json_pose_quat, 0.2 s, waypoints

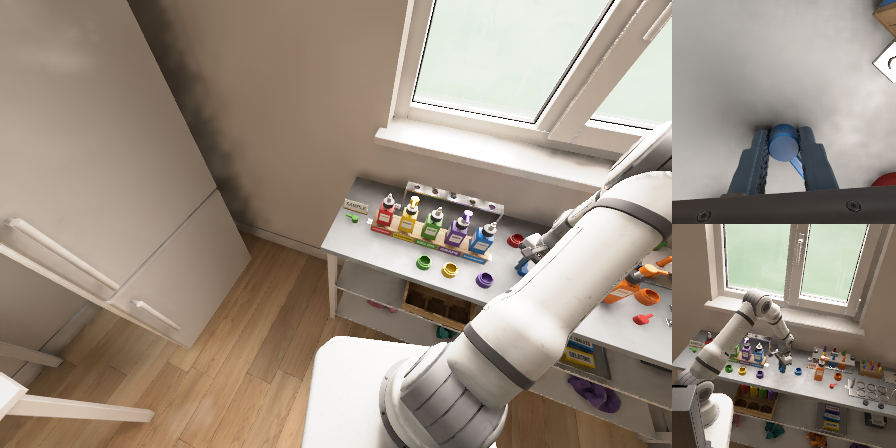R 458 -370 16, 0 0 -100, 87 49 0, 23. Base. Camera -1 159 750, 61 7 -79, 12 -99 0
{"arm": {"position": [0.458, -0.370, 0.016], "rotation": [0.001, -0.504, -0.864, -0.001], "gripper": 0.023}, "base": [0.000, 0.000, 0.000]}

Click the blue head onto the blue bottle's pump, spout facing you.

{"arm": {"position": [0.458, -0.367, 0.036], "rotation": [0.001, -0.534, -0.846, -0.001], "gripper": 0.000}}
